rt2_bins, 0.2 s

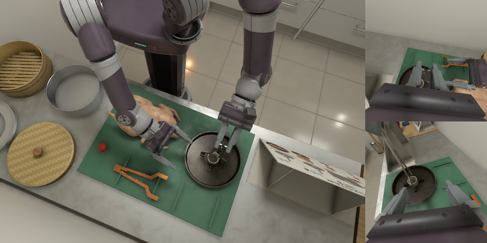R 421 329 148, 14 81 -56, 99 -16 1, 94. L 369 445 256, 80 -1 -60, -1 -100 1, 25. Base. Camera 557 376 891, -31 -10 -94, -38 93 2

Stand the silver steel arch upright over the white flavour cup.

0 128 128 128 128 128 128 0 128 128 127 128 128 128 215 128 128 128
